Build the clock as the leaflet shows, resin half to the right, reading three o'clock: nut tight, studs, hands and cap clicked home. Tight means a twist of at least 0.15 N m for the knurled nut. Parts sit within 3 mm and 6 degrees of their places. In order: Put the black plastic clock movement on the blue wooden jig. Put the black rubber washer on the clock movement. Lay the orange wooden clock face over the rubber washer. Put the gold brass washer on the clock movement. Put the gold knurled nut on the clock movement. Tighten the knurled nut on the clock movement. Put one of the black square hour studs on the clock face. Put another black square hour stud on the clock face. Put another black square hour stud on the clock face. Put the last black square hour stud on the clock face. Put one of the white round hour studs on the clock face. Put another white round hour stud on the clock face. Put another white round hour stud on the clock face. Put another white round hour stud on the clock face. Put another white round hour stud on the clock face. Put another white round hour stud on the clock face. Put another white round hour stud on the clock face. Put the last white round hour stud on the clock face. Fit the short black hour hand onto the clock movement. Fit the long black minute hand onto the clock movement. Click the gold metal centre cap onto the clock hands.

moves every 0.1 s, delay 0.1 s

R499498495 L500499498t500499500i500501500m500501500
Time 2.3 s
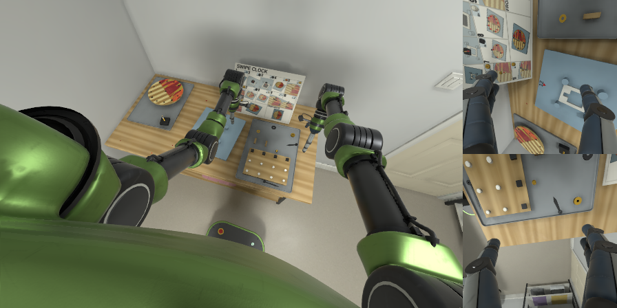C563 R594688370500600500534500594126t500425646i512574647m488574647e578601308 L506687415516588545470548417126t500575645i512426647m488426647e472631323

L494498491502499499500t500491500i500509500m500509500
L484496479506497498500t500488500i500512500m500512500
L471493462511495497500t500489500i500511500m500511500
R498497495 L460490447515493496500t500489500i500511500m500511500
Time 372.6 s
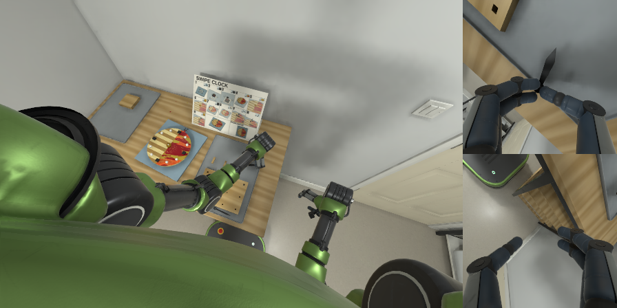C563 R588713295475590535448457574056t500463645i512536647m488536647e548654215 L534721348509595470474531591001t500508629i512491631m488490631e474649288

L440449511497456498500
L427458514497451498500
L418472516497449498500
L411486517497448498500
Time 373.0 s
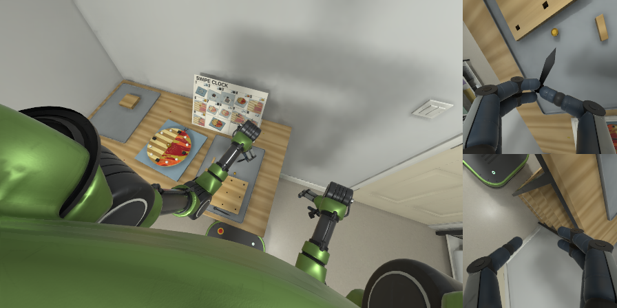C563 R588713295475590535448457574056t500463645i512536647m488536647e548654215 L516707352524594475438534570001t500508629i512491631m488490631e466652284

L408494517497448497500
L407498517498448497500
L407499517498448497500
L408500517499448497500
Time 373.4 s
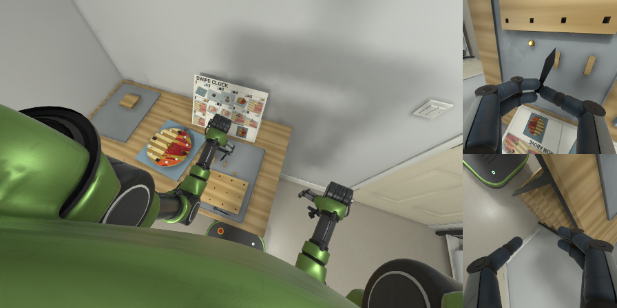C563 R588713296475590535448457574056t500463645i512536647m488536647e548654215 L489705358537592490412539527001t500508629i512491630m488490631e457654279

L408500517500448497500
L408500517501448497500t500498500m500505497
L408500517501448497500
L408500517501448497500
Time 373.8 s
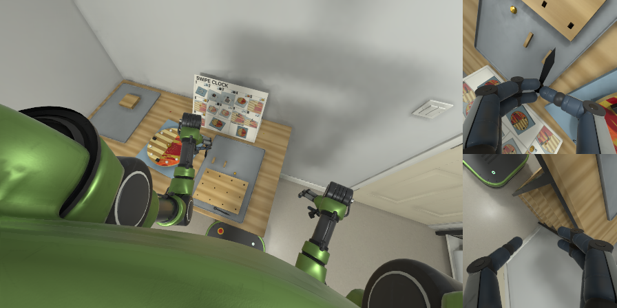C563 R588713296475591535448457574056t500463645i512536647m488536647e548654215 L462704365541590511413543477001t500508629i512492630m488490631e452654276

L408500517501448498500
L409500517502448498500t500497498i500502500m500501500
L411500517502449498500
L418500516503453499500i500502500m500501501
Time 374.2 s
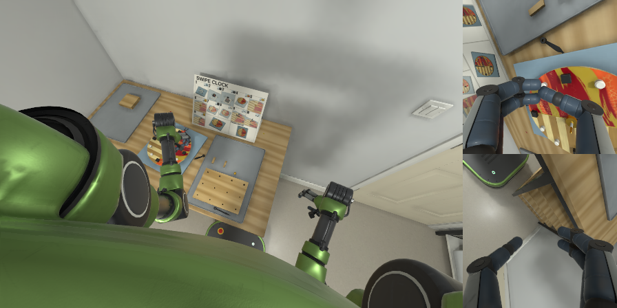C563 R588713296475591535448457574056t500463645i512536647m488536647e548654215 L434704371532589533439546436000t500506628i512494630m488494629e448654279

L429501513502459499500m500501500
L448506509502470500500
L467510506501480500500i500502500m500501500
L483509502
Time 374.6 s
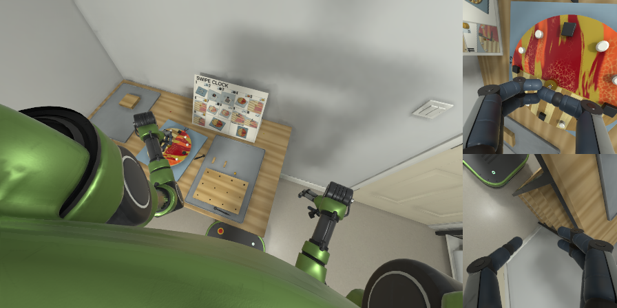C563 R589712296475591535448458574056t500463645i512536647m488536647e549654215 L413706375517588545471548417000t500505628i512494630m488494629e443652285

hold
Lt500498499
hold
L500500499i500501499
hold
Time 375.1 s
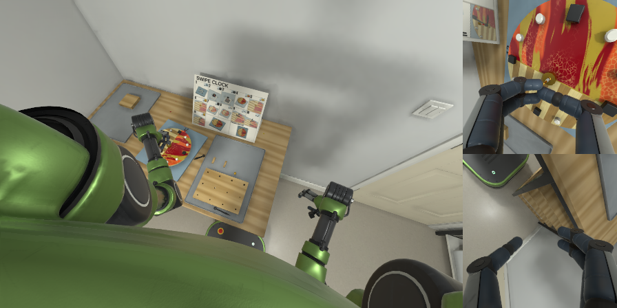C563 R588713296475591535448458574056t500463645i512536647m488536647e548654215 L410708376513588546476548416000t500505628i512495630m488495630e442652286

hold
Lm500501500
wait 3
L509490497502507499500t500503504i500497504m500497504
L519480494504515498500t500526518i500473517m500474517
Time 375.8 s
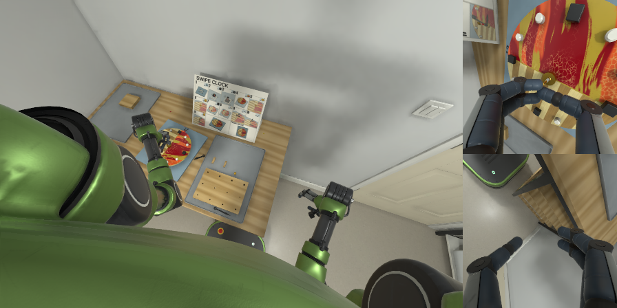C563 R588713296475591534448458574056t500463645i512536647m488536647e549654215 L410708376513588546476548416000t500505628i512495630m488495630e442652286

L534468491506527497500t500555520i500444519m500444519
L547462488507536497500t500563512i500440512m500440512
L562468485504543499500
L572478484500547501500t500523497i500477497m500477496
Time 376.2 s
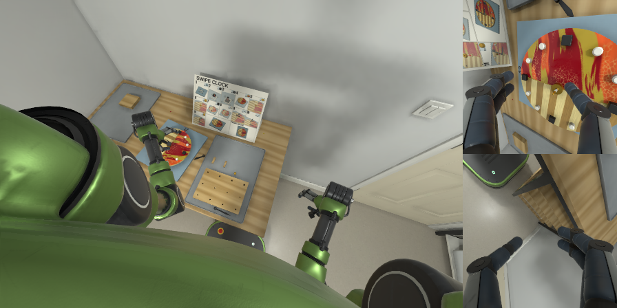C563 R589712296475591534448458574056t500463645i512536647m488536647e549654215 L420699374529584546456554428101t500559649i512442650m488441650e444653282

L580489483497549504500t500510498i500489498
L583495483496550505500
L582500482495549509500
L579505483495547514500m500499500
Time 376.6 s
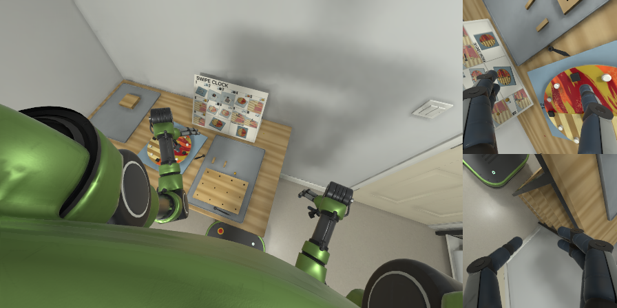C563 R588713296475591534448458574056t500463645i512536647m488536647e548654215 L445695369543587524424550459126t500575646i512426647m488427647e448654279

L571516485495544521500
L561527487497540525500
L552534489499536523500
L543536490501532517500
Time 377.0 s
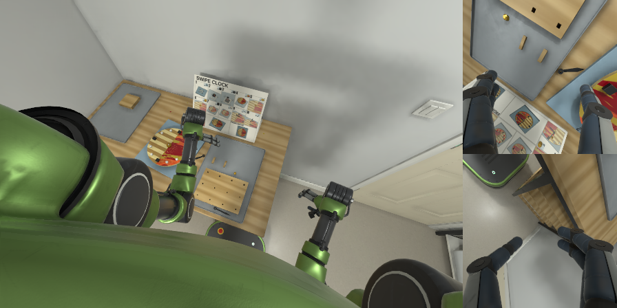C563 R588713296475591534448458574056t500463645i512536647m488536647e548654215 L466701364529596502404529498126t500576646i512425647m488426647e453654279

L531533493501524510500
L519529494501516505500
L509519497
hold
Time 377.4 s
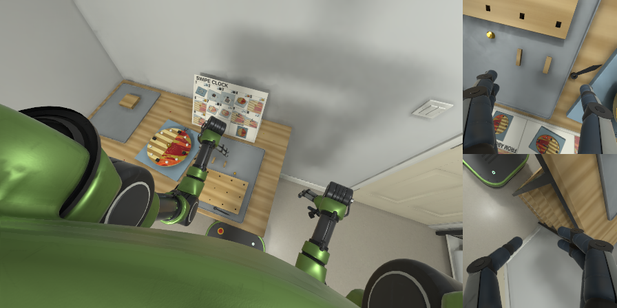C563 R588713296475591534448458574056t500463645i512536647m488536647e548654215 L475711362517598496404517522126t500576646i512425647m488426647e455654278

hold
L500501499500500500500
hold
hold
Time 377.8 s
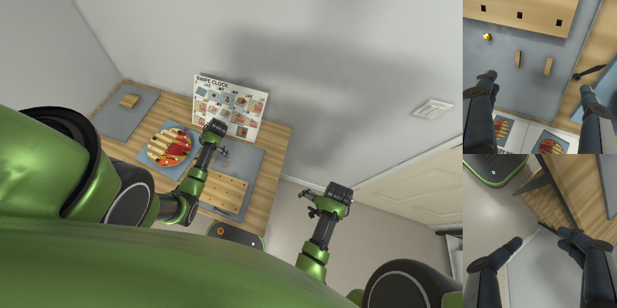C563 R588713296475591535448458574056t500463645i512536647m488536647e548654215 L476713361517599496405517524126t500576646i512425647m488426647e456654277

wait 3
L500509499
L500519499
L500525499
L501524499
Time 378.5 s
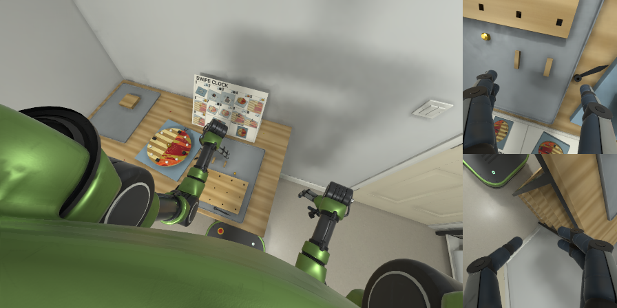C563 R588713296475591535448458574056t500463645i512536647m488536647e548654215 L476715361517599496404517524126t500576646i512425647m488426647e456654278

L500519499
L500515499
hold
L500505499
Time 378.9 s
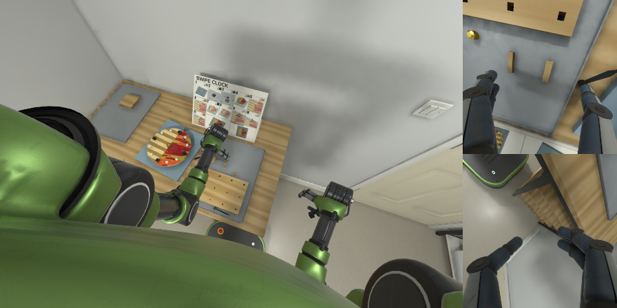C563 R588713296475591535448458574056t500463645i512536647m488536647e548654215 L476722361517599496404517524126t500576646i512425647m488426647e456654278

hold
hold
hold
L497500494t500499500
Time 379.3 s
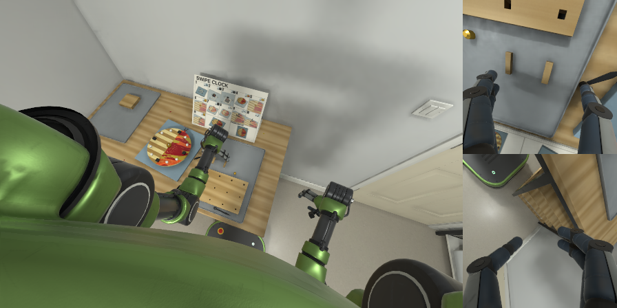C563 R588713296475591535448458574056t500463645i512536647m488536647e548654215 L476723361516599496404517524126t500576646i512425647m488426647e456654278

L494500489
L491501483
L490500481
L489501479
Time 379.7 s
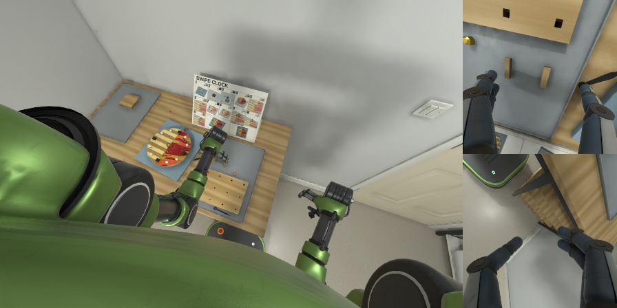C563 R588713296475591534448458574056t500463645i512536647m488536647e548654215 L474723358516599496404517524126t500575646i512425647m488426647e455654276

L489500479t500499500
L489501479
L489500480
L489500480
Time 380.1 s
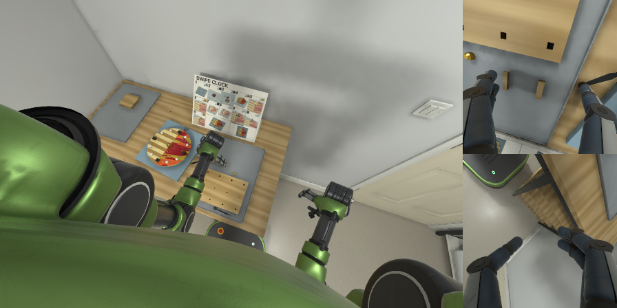C563 R588713296475591535448458574056t500463645i512536647m488536647e548654216 L471723352516599496404517524126t500575645i512425647m488426647e453655270

L490500479
L490500479
L490500479t500501500
L490500479
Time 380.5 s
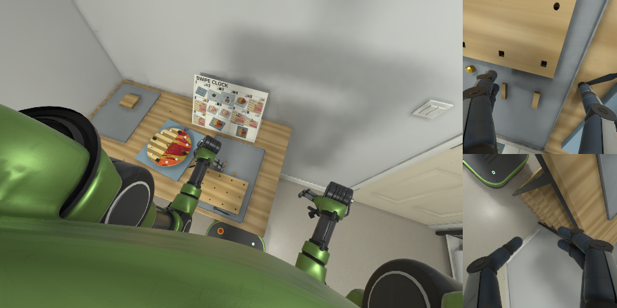C563 R588713296475591535448458574056t500463645i512536647m488536647e548654216 L468723347516599496404517524126t500575645i512425647m488426647e451655263

L490501479
L490500479
L489500479t500499500
L489500479
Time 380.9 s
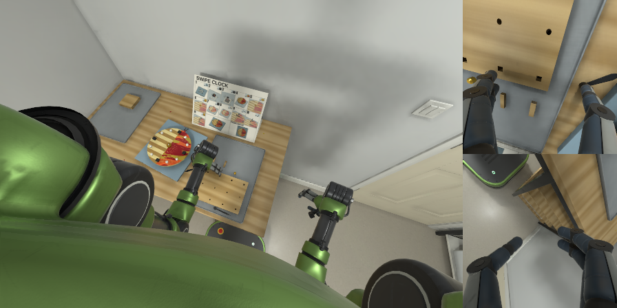C563 R588713296475591535448458574056t500463645i512536647m488536647e548654216 L465723341516599496404517524126t500576645i512425647m488426647e449655257

L490500480
L491500481
L492500484
L494500488
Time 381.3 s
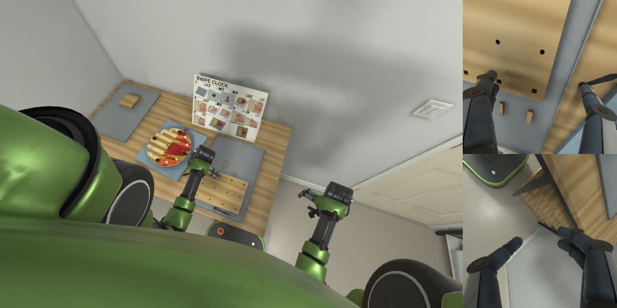C563 R588713296475591535448458574056t500463645i512536647m488536647e548654216 L462723335516599496404517524126t500575645i512425647m488426647e447654251

Lt500499501
hold
L499498499
L500494499
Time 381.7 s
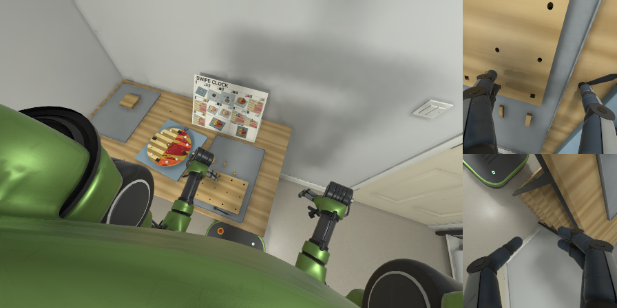C563 R588713296475591535448458574056t500463645i512536647m488536647e548654216 L461723333516599496404517524126t500575646i512425647m488426647e447654248

L500488499
L500480499
L500474499t500501500
L500478499
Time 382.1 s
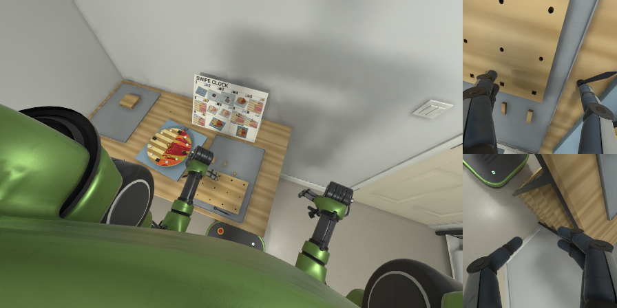C563 R588713296475591535448458574056t500463645i512536647m488536647e548654216 L461719332517599496404517524126t500574646i512425647m488426647e447654247

hold
hold
hold
hold
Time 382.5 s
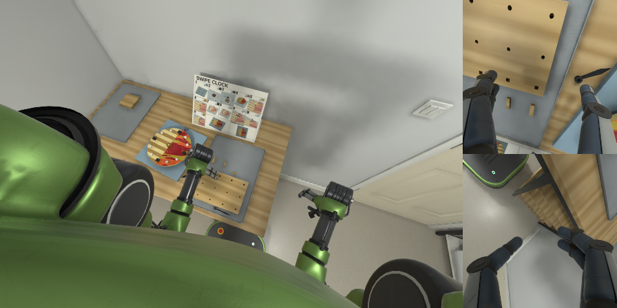C563 R588713296475591535448458574056t500463645i512536647m488536647e548654216 L461715332517599496404517524126t500575646i512425647m488426647e447653247

hold
R499497499 L499497499
R499491499e500491500 L499491499e500491500
R499483499e500483500 L499483499e500483500
R500479499e500477500 L500479499e500477500
R500481499e500480500 L500481499e500480500
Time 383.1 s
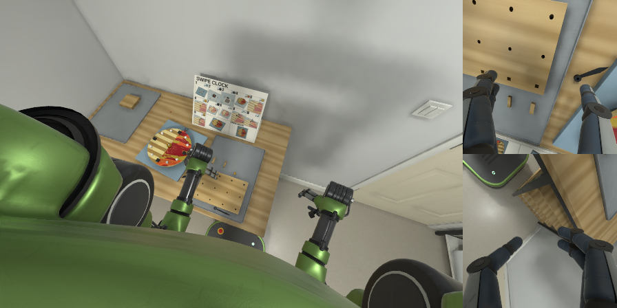C563 R588712296475591535448458574056t500463645i512536647m488536647e548654216 L461714332517599496404517524126t500575646i512425647m488426647e447653247

hold
hold
hold
hold
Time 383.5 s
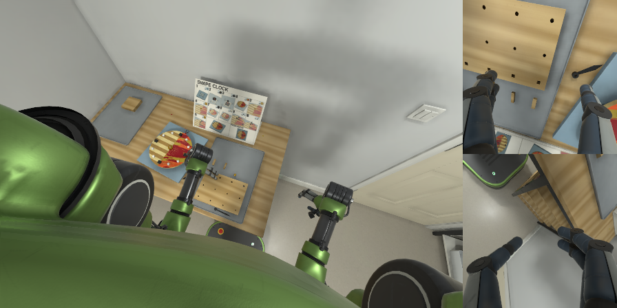C563 R588713296475591535448458574056t500463645i512536647m488536647e548654216 L461715332517599496404517524126t500575646i512425647m488426647e447653247

hold
L497497500500493499500t500498500i500502500m500502500
L494495500500485499500t500490500i500511500m500510500
L490493501500473498500t500488500i500512500m500511500
L486493501500464497500t500490499i500510499m500511499
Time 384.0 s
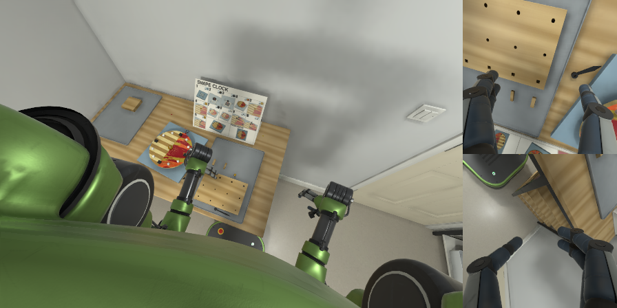C563 R588713296475591535448458574056t500463645i512536647m488536647e548654216 L461714333517598497403518519126t500572646i512429647m488429647e447654247

L482494502501457495500t500491499i500509499m500510499
L479496503501453494500t500490499i500510499m500511499
L477498503502451492500t500489500i500511500m500512500
L477500503503450491500t500488500i500512500m500513500
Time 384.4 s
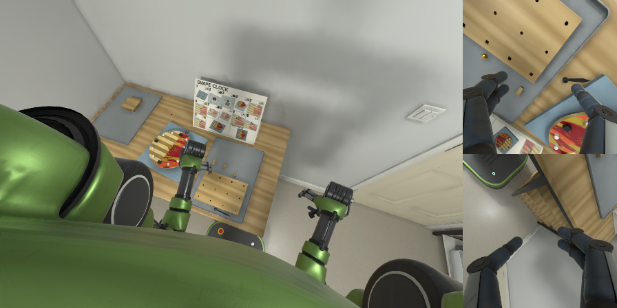C563 R588713296475591535448458574056t500463645i512536647m488536647e548654216 L456713334522597506405522479098t500559646i512443647m488444646e449654249

L479503503505450492500t500488497i500512496m500513494
L481507502505450493500t500488493i500512492m500513490
L485512501505450495500t500487487i500513486m500513485
L487516500504449497500t500487486i500512487m500511489
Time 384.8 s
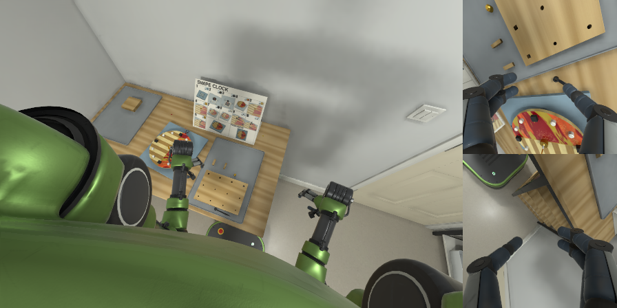C563 R588713296475591535448458574056t500463645i512536647m488536647e548654216 L450713335523595522431532435067t500544643i512458643m488461642e452654248

L489518500502450498500t500489490i500511491m500510493
L490519501500451499500t500489495i500511496m500510498
L491517501497456500500t500491498i500506499m500505499
L493516501496462500500t500495500i500505500m500505500
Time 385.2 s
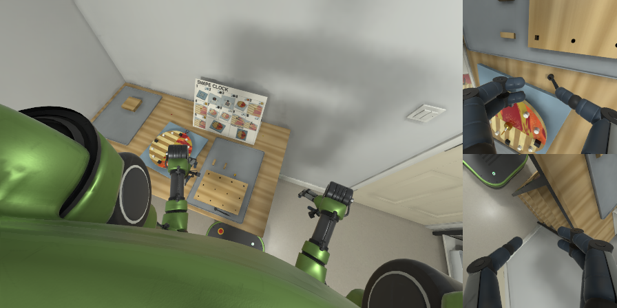C563 R588713296475591535448458574056t500463645i512536647m488536647e548654216 L446718336510593534474536410039t500529630i512472631m488473631e453654247

L495516501496473500500t500498500i500501500m500501500
L497517500497482500500t500495498i500505499m500505499
L498513500t500498499i500501500m500501500
Lt500495498i500504499m500504499
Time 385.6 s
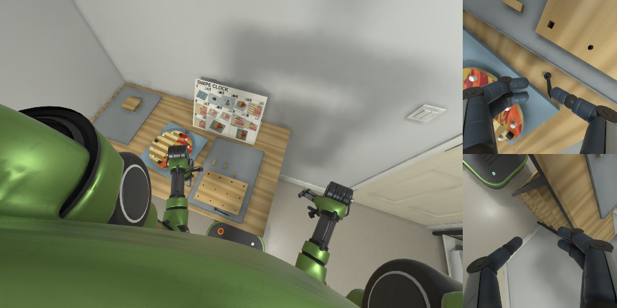C563 R588713296475591535448458574056t500463645i512536647m488536647e548654216 L444724337498595532506532406029t500524629i512477630m488478630e453654250

Lt500502501i500500501m500499500
hold
Lm500498501
Lt500501501i500499500
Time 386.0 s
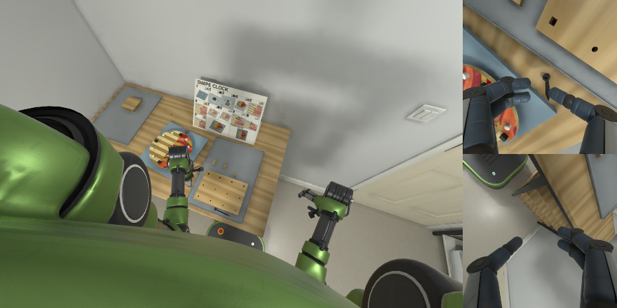C563 R588713296475591535448458574056t500463645i512536647m488536647e548654216 L444726337497595531510531406027t500523629i512479631m488479630e453654251

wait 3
L500510499t500495500i500505500m500505500
L500519499499501501500
L500527499t500495500i500505500m500505500
L500527499t500498499i500501499m500501499
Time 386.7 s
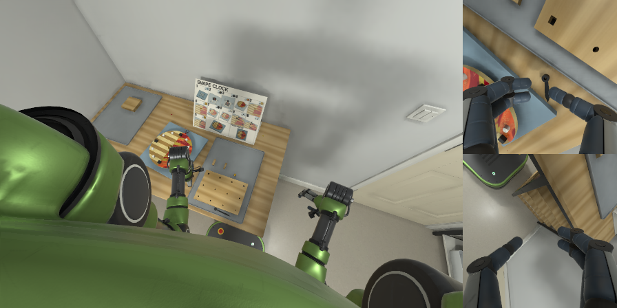C563 R588713296475591535448458574056t500463645i512536647m488536647e548654216 L444728337497595531509531405022t500520630i512481631m488481631e453654252

L500523499t500494497i500504498m500504498
L500518499t500498499i500502499m500502499
Lt500495498i500504499m500505499
Lt500501502i500500501m500500501
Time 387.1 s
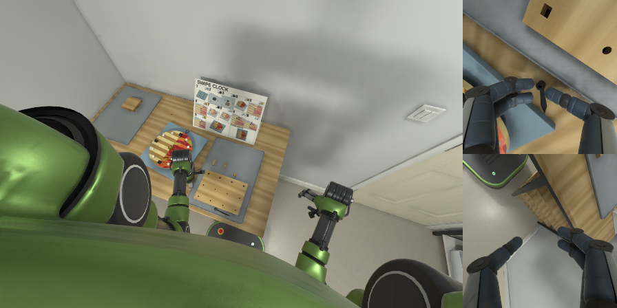C563 R588713296475591534448458574056t500463645i512536647m488536647e548654216 L444736337497595530509531405013t500515628i512484629m488484629e452654253

Lt500498500i500501500m500501500
L500500499t500502502i500499501m500499501
Lm500499501
Lt500502501
Lt500496501i500503501m500504501
Li500504500m500505500
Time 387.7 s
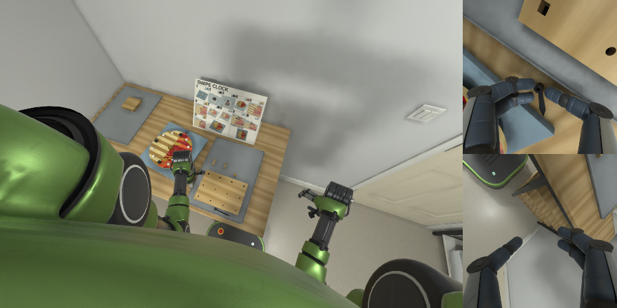C563 R588713296475591535448458574056t500463645i512536647m488536647e548654216 L444737337497595530508531405013t500515629i512485630m488485631e452655254

Lt500495500i500505500m500505500
Lt500495500i500505500m500506500
Lt500494500i500505500m500505500
Lt500499500i500499500m500505500
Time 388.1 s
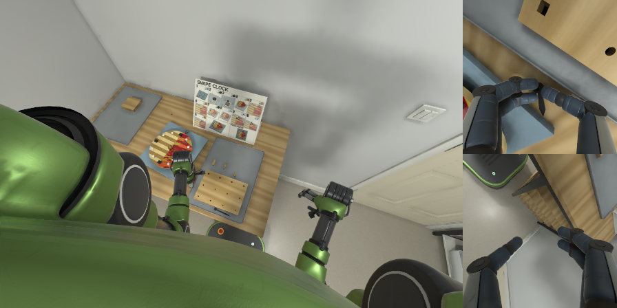C563 R588713296475591535448458574056t500463645i512536647m488536647e548654216 L444737337497595530508531405003t500510630i512489631m488491631e452655254

Lt500498499i500502499m500501499
Lt500497497i500504497m500502497
hold
Lt500496497i500505497m500503498
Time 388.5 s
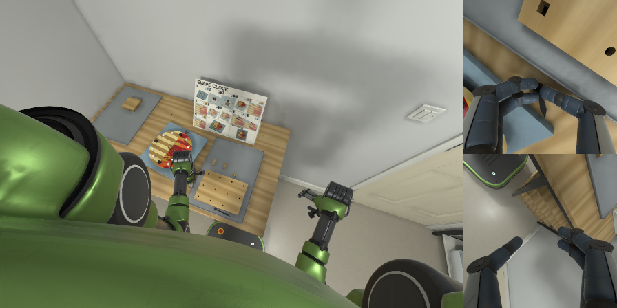C563 R588713296475591535448458574056t500463645i512536647m488536647e548654216 L444737337497595530508531405001t500509629i512489631m488492631e452655254

Lt500497499
L500500499
Li500505498
hold
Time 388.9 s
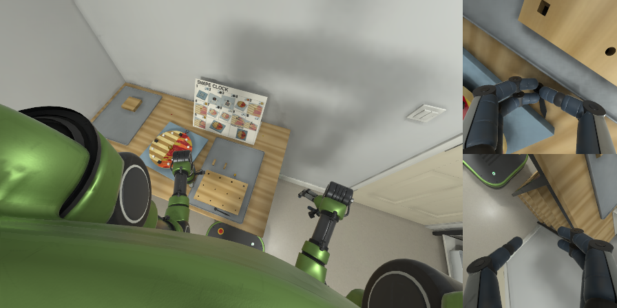C563 R588713296475591535448458574056t500463645i512536647m488536647e548654216 L444737337497595530508531405000t500508629i512489631m488493630e452655254

hold
hold
Li500506497m500501500
hold
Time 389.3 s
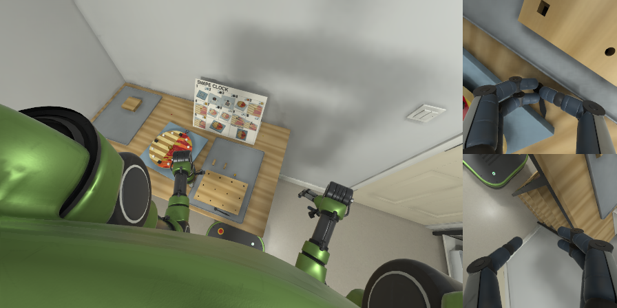C563 R588713296475591535448458574056t500463645i512536647m488536647e548654216 L444737337497595531508531405000t500508629i512489631m488493630e452655254

hold
L500499499
L500497499
L500494499
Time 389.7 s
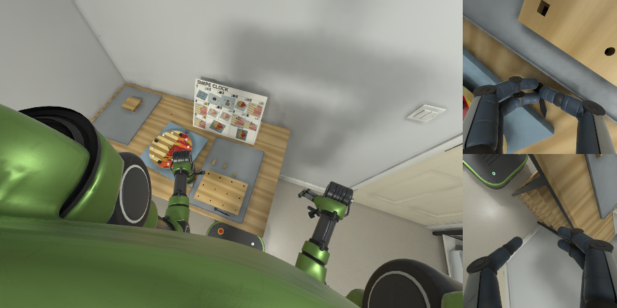C563 R588713296475591535448458574056t500463645i512536647m488536647e548654216 L444737337497595531509531405000t500508629i512489632m488493631e452655254

L500490499
L499486499
L499484499
L499485499
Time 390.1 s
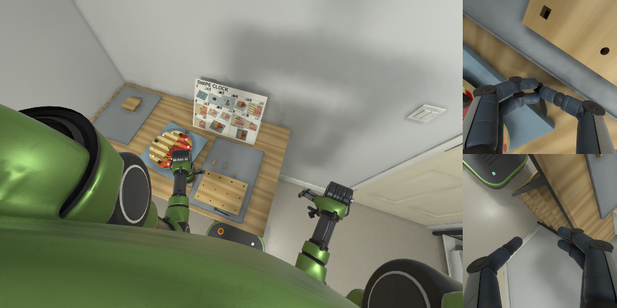C563 R588713296475591534448458574056t500463645i512536647m488536647e548654216 L444734336497595530508531405000t500508629i512489632m488493631e452654253

L500488499
L500492499
hold
hold
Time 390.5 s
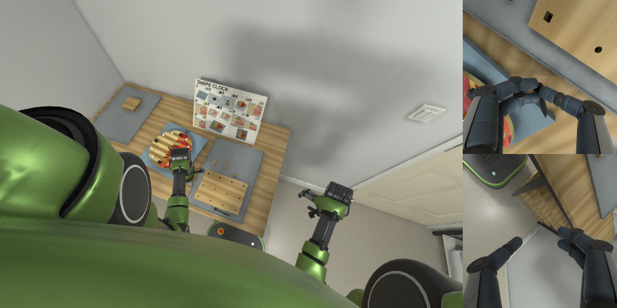C563 R588713296475591535448458574056t500463645i512536647m488536647e548654216 L444731336497595530508531405000t500508629i512489632m488493631e453654252

hold
hold
L499491500501498500500
L498484502501495500500
L495478505503487500500
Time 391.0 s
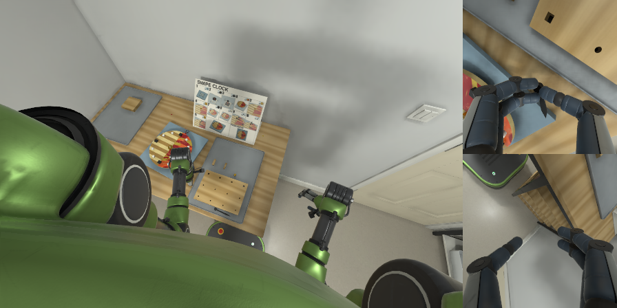C563 R588713296475591535448458574056t500463645i512536647m488536647e548654216 L444729337496595531509531405000t500508629i512489632m488493631e453654252

L492477510505478501500
L488475515506466501500
L485473519506458502500t500499500i500506496
L482470522504452501500
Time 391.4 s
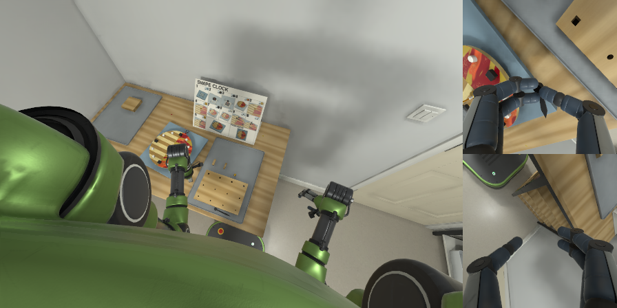C563 R588713296475591535448458574056t500463645i512536647m488536647e548654216 L441722340488593533531536412000t500508629i512489632m488493631e453654252

L481470524502449501500
L479474526501448500500
L477480528501448501500
L475488530501448501500
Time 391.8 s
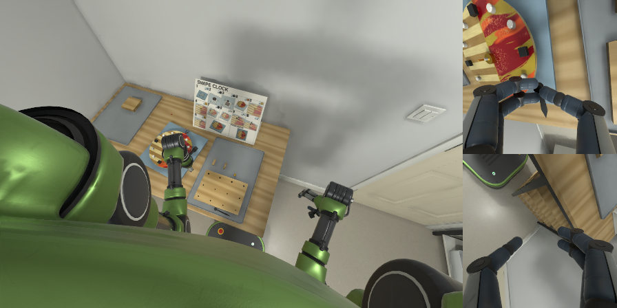C563 R588713296475591535448458574056t500463645i512536647m488536647e548654216 L435714348471592524571538441000t500508629i512489632m488494631e452655258

L474494532501448503500
L473497534501448503500
L472499535501448504500
L472499535500448504500m500499500
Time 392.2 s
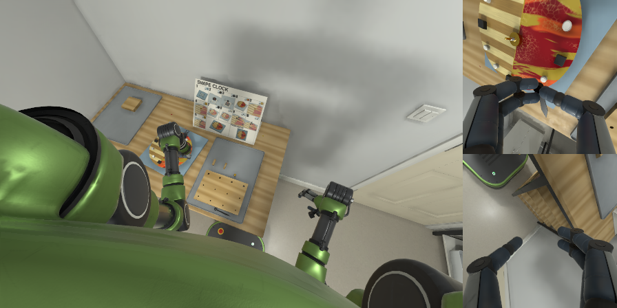C563 R588713296475591535448458574056t500463645i512536647m488536647e548654216 L426712357459591505590541487000t500508629i512489632m488494631e450655270

L471499535500448504500
L472499535499449504500
L472499534499450504500
L475498530499455504500
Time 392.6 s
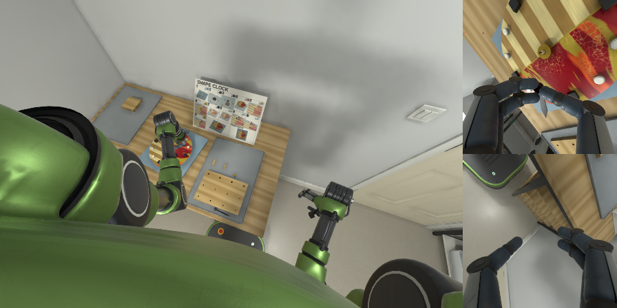C563 R588712296475591535448458574056t500463645i512536647m488536647e548654215 L418712368459589481582545536000t500508629i512489632m488493631e446652286

L478499526499461503500
L484504518500472502500
L490509511500482501500
L495509505
